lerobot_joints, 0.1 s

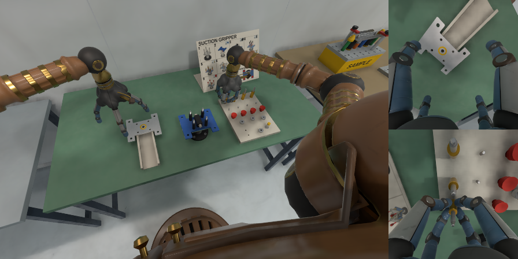R joints 64 76 -98 91 75 -83 -102, 688 -448 51, 0 0 -100, -66 75 0, 15, tips 0 -18 178, 17 0 178, 0 17 178, -18 -1 177. L joints 36 86 -95 101 -95 86 -118, 679 113 162, 0 0 -100, -100 6 0, 195, tips 0 110 179, 110 0 179, 0 -110 179, -110 0 179. Torso joints 357. Camera 104 -27 769, 52 -20 -83, -35 -94 0
{"right_j1.pos": 64.1, "right_j2.pos": 75.7, "right_j3.pos": -97.7, "right_j4.pos": 91.5, "right_j5.pos": 75.1, "right_j6.pos": -82.6, "right_j7.pos": -102.3, "right_grip.pos": 8, "right_thumb_x.pos": 0.0, "right_thumb_y.pos": -17.6, "right_thumb_z.pos": 177.9, "right_index_x.pos": 17.0, "right_index_y.pos": 0.3, "right_index_z.pos": 178.3, "right_middle_x.pos": 0.1, "right_middle_y.pos": 17.1, "right_middle_z.pos": 177.9, "right_ring_x.pos": -17.7, "right_ring_y.pos": -0.7, "right_ring_z.pos": 177.1, "left_j1.pos": 36.2, "left_j2.pos": 86.3, "left_j3.pos": -95.1, "left_j4.pos": 101.4, "left_j5.pos": -94.9, "left_j6.pos": 85.6, "left_j7.pos": -117.7, "left_grip.pos": 100, "left_thumb_x.pos": 0.0, "left_thumb_y.pos": 110.3, "left_thumb_z.pos": 179.2, "left_index_x.pos": 109.5, "left_index_y.pos": 0.1, "left_index_z.pos": 179.1, "left_middle_x.pos": 0.1, "left_middle_y.pos": -109.9, "left_middle_z.pos": 179.0, "left_ring_x.pos": -109.6, "left_ring_y.pos": 0.5, "left_ring_z.pos": 178.9, "t1.pos": 357.5}

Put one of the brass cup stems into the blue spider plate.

{"right_j1.pos": 64.4, "right_j2.pos": 77.0, "right_j3.pos": -96.2, "right_j4.pos": 92.7, "right_j5.pos": 76.3, "right_j6.pos": -84.2, "right_j7.pos": -101.9, "right_grip.pos": 0, "right_thumb_x.pos": 0.0, "right_thumb_y.pos": -10.7, "right_thumb_z.pos": 174.1, "right_index_x.pos": 5.0, "right_index_y.pos": 0.3, "right_index_z.pos": 171.3, "right_middle_x.pos": 0.1, "right_middle_y.pos": 6.1, "right_middle_z.pos": 171.9, "right_ring_x.pos": -8.3, "right_ring_y.pos": -0.4, "right_ring_z.pos": 171.7, "left_j1.pos": 36.3, "left_j2.pos": 86.3, "left_j3.pos": -95.1, "left_j4.pos": 101.5, "left_j5.pos": -94.9, "left_j6.pos": 85.5, "left_j7.pos": -117.7, "left_grip.pos": 100, "left_thumb_x.pos": 0.0, "left_thumb_y.pos": 110.1, "left_thumb_z.pos": 179.2, "left_index_x.pos": 109.3, "left_index_y.pos": 0.7, "left_index_z.pos": 179.3, "left_middle_x.pos": 0.0, "left_middle_y.pos": -109.8, "left_middle_z.pos": 179.3, "left_ring_x.pos": -109.4, "left_ring_y.pos": 0.5, "left_ring_z.pos": 179.0, "t1.pos": 357.6}
